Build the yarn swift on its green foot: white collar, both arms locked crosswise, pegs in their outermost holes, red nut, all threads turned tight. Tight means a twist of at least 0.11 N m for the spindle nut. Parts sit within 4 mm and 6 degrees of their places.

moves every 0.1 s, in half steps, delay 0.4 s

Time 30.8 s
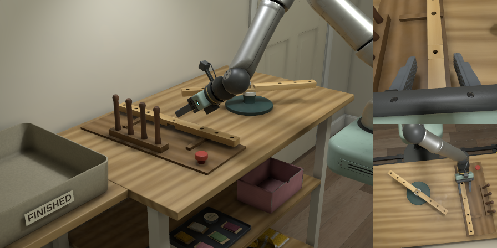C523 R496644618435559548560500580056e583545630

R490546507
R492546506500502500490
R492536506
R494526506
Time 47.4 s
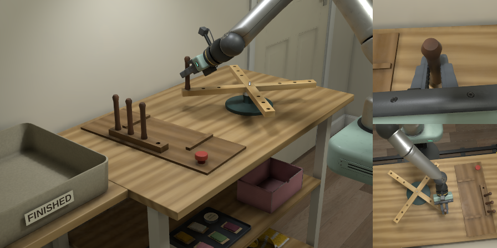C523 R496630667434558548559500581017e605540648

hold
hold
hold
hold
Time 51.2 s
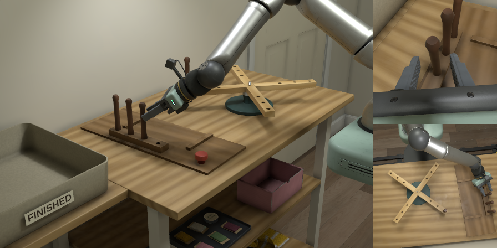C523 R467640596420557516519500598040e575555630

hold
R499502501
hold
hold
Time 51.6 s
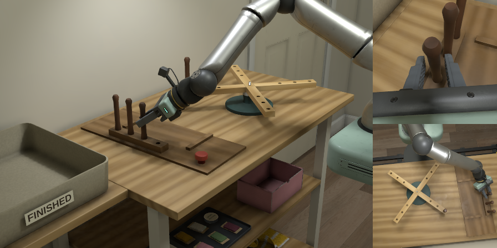C523 R463644596420557516519500598029e572559630

R500500500500500500471
hold
hold
hold
hold
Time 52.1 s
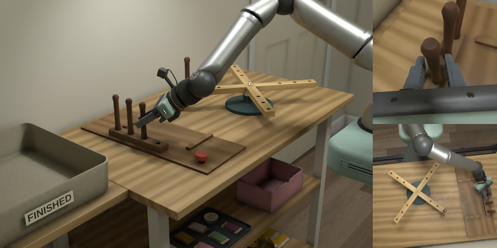C523 R463644597420557516519500598015e571560630

hold
R500484500
R501466499
R504450501500502500500
R511446503500506500500
R534446508500516500500
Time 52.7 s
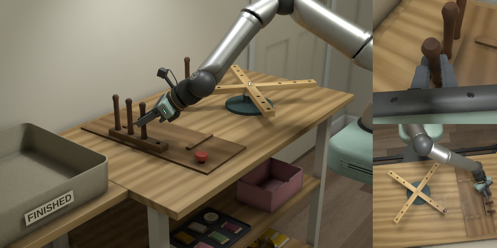C523 R463643597420557516519500598015e572559630

R560448513500524500500
R579458519500530500500
R588470521500534500500
R591478521500536500500e537458482
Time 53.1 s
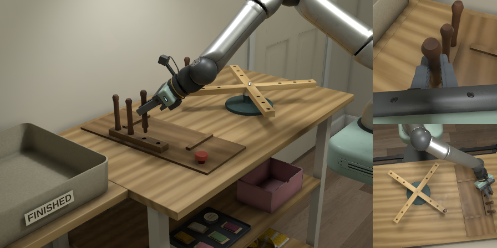C523 R468630598421557522527500596015e577550628

R589482520501536499500e531466483
R587488520501536499500
R585490519500538500500
R585492519500538500500
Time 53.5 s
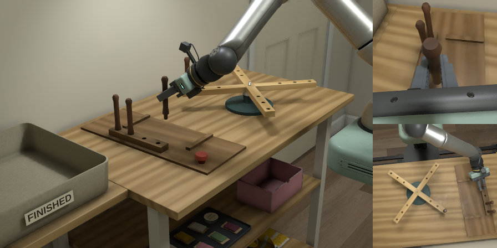C523 R485624602427557538547500588015e586539624

R584494520499538499500
R585494519499538499500
R587494517501536499500
R589496520501536499500
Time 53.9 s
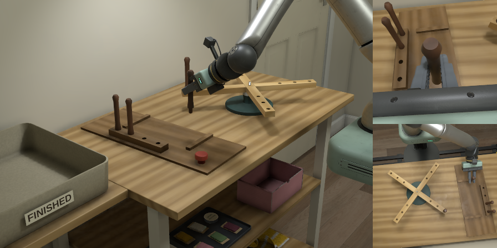C523 R504622606440557556569500573015e592532620

R592498520500536500500e522484488
R596500521500536500500e525484491
R595502523500534500500e530482490
R585502521500528500500e528482491
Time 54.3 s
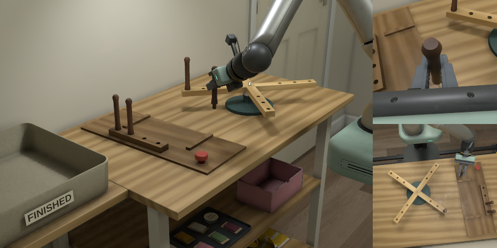C523 R525620611460557572587500549015e598527615

R568506519499522499500
R548508513500514497500
R531506511501508499500
R516504504500504500500
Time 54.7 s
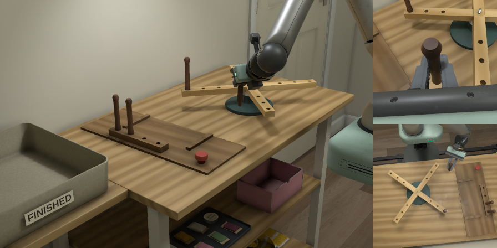C523 R542620615475557578595501530015e604523613

R504502501
hold
hold
R510500504
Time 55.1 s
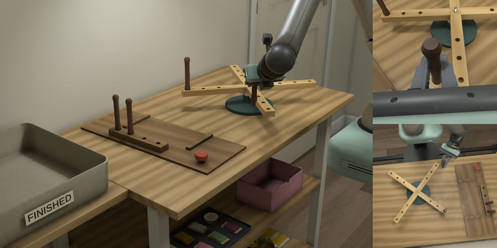C523 R550622618481557580597500523015e606522612

R521502507
R531502511
R536504512
R534504514
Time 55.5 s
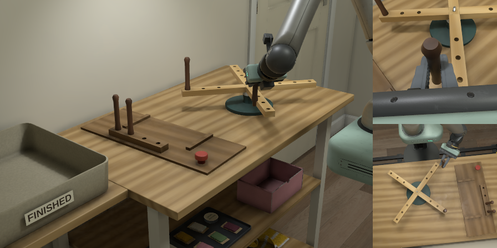C523 R551622618481557580597500523015e607522612

R530504512
R523506508
R516508504
R506510503
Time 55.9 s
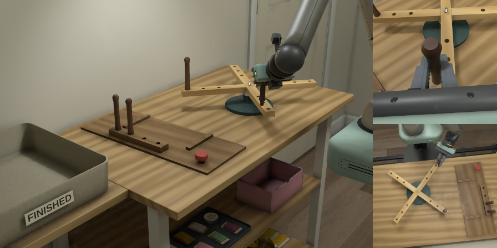C523 R558623621481557580597500523015e613519610

R501510501
R500512500
R500512500
R500514500
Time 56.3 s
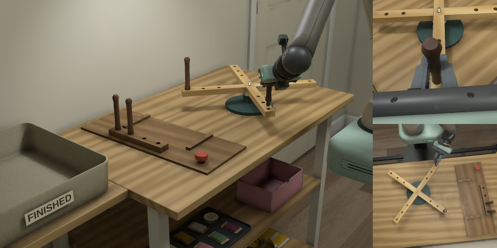C523 R561624622481557580597500523015e614518609

R500516500
R500518500
R500516500e478514517
R500510500e485510513
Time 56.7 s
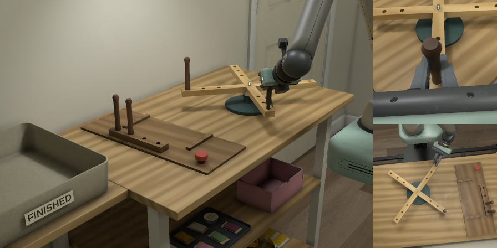C523 R561627622481557580597500523015e611520611

R500504500
hold
hold
R500500500500500500530
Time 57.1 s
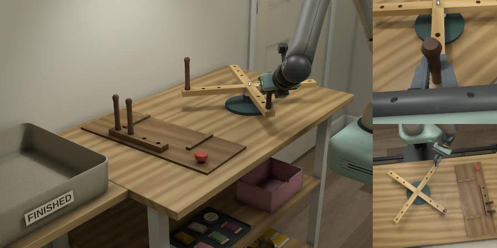C523 R561630622481557580597500523015e607522614

hold
hold
hold
hold
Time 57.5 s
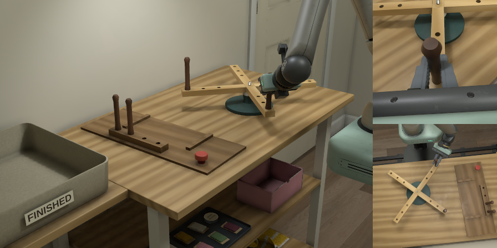C523 R561630622481557580597500523026e607522614

hold
R504494484
R507486467
R505480455500498500500
R496478452500494500500
R470480454500488500500
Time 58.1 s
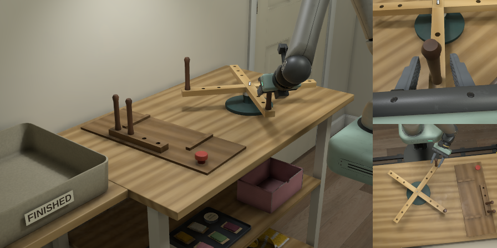C523 R562630621481557580597500523045e607522613

R439484460500482500500
R410490472500476500500e466520515
R394494480500470500500
R387498488500466500500
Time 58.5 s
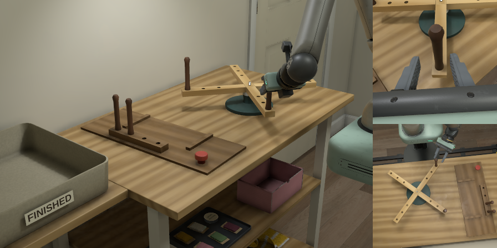C523 R560625611477557579596500528045e608521608

R388498489500464500500
R390500493501464501500
R391502495500462503500e475524529
R394504494499460501500e476524533
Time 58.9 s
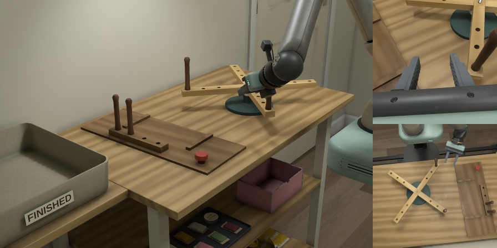C523 R538624605462557572588500547045e600525612

R395504496500462500500e478524531
R394504497500462500500e476528530
R394506497500462503500e476532533
R392508499500462503500
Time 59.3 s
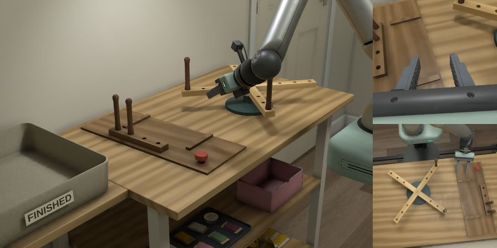C523 R512624603441557557570500572045e594530617

R390512499500462500500
R392514499500464500500
R397518500499468501500
R411522503499474501500
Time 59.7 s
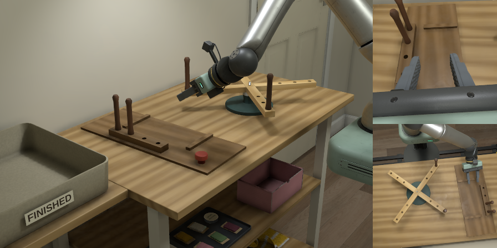C523 R488626602428557539547500588045e588537624

R428524505500480500500
R452522504501486501500
R470518502500492503500
R487512502
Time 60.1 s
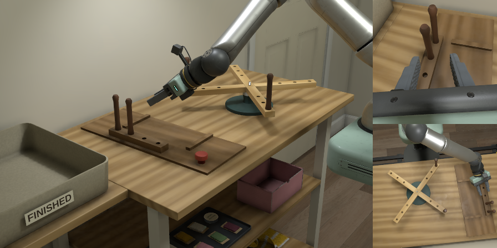C523 R469629602422557524529500596045e580547629

hold
R500500500
hold
hold
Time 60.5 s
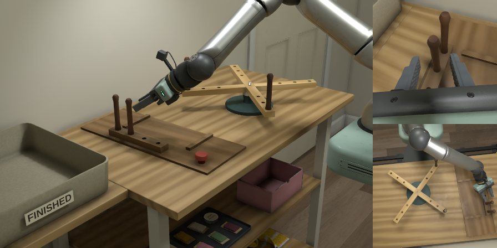C523 R462633602420556519523500597045e576553630

hold
R492510503
R480522506
R470532508
R468536508500500500495
R472532506
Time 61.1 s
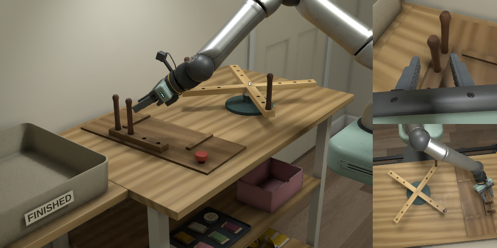C523 R462633603420556519523500597045e575554630

R477526506500500500489
R485518504
R489514503
R494506500
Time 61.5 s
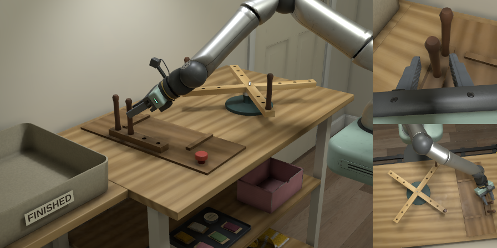C523 R455640604420557519523500597040e570561630

hold
R500500500
hold
R500500500500500500471
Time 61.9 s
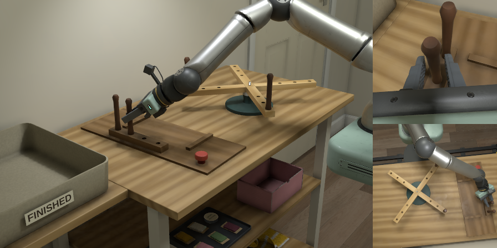C523 R452644605420557519523500597029e568565629

hold
hold
hold
hold
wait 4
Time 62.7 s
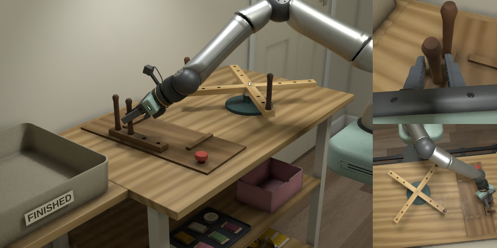C523 R452644605420556519523500597021e568565629

hold
R500484500
R501464501
R507448501
R516444504500504500500
R540440511500508500500
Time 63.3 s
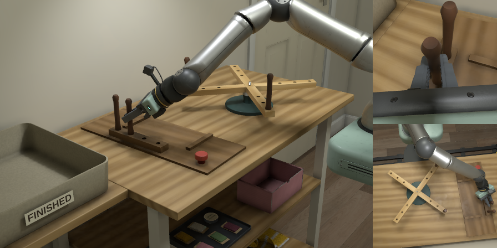C523 R452642605420556519523500597015e569564629

R564438520500510500500
R580444533500512500500
R585452541500514497500
R587460548500516497500e571438507
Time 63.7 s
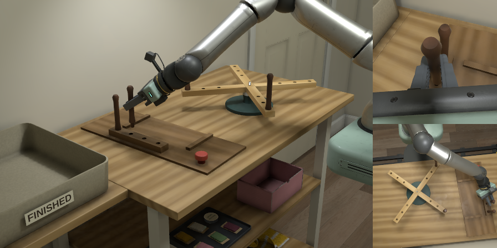C523 R456631606420556521526500597015e574554629

R587464554500518500500e572444506
R584470562500518500500e572448500
R583474567500520500500
R580478572500520500500
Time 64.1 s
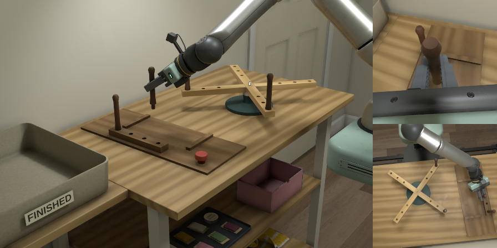C523 R477619616423557530537500593015e589539630

R579482577499520499500
R575484581499522499500
R569488584501522499500
R566492590501522499500
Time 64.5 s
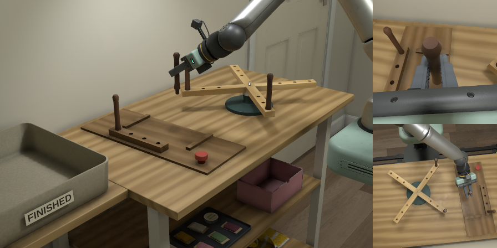C523 R492614629427556540548500588015e605529630

R562496594500520500500e540486499
R557500594500520500500e533492507
R552500595500522500500e524496510
R548504597500520500500
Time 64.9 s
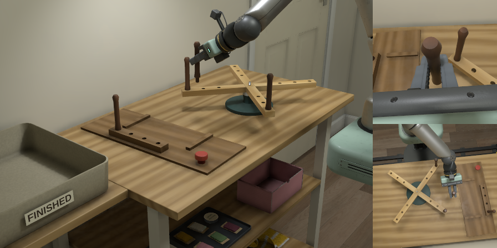C523 R508611648435557551562500579015e617522626

R545508600500520500500
R541512601500520500500
R535512601501518499500
R531516603501518499500
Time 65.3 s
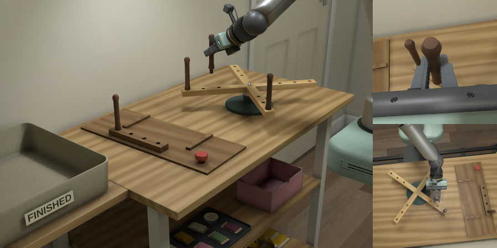C523 R520611672445557561574500567015e623521629

R528518603500516500500
R524520601501516501500
R523522600501514501500
R520524589500512500500e499534550
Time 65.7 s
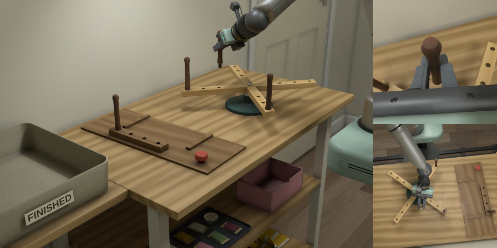C523 R528615694454557568583500556015e623524636

R519520575500510500500
R516516552
R512510531500502500500
R507504513500502500500
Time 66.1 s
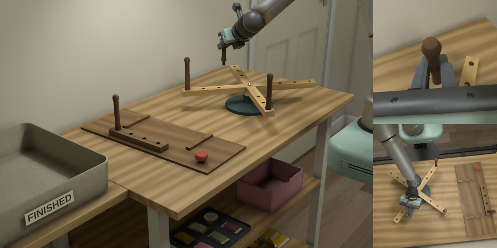C523 R532619713460557572588500548015e623531646

hold
R500500500
hold
hold
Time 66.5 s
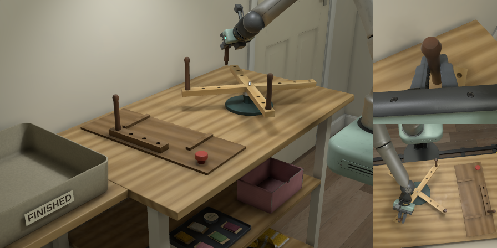C523 R534622721463557573589500545015e623534650

hold
R507500507
R516500515
R524502524
R527504529
R526504528
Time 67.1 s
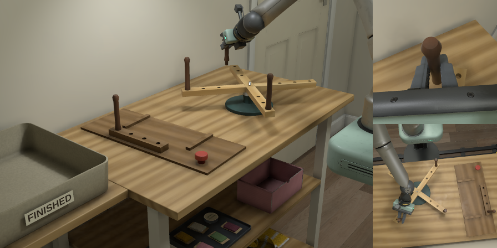C523 R534622721463557573589500545015e623534650

R522504524
R516506515
R510508510
R504510504
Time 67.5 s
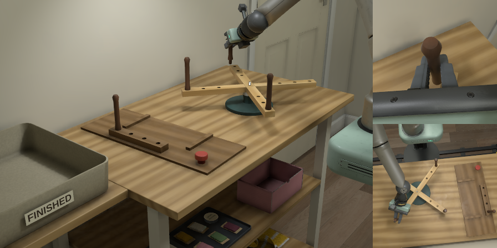C523 R540622727463557573589500545015e626534652

R501512501
R501512501
R500512500
R500514500
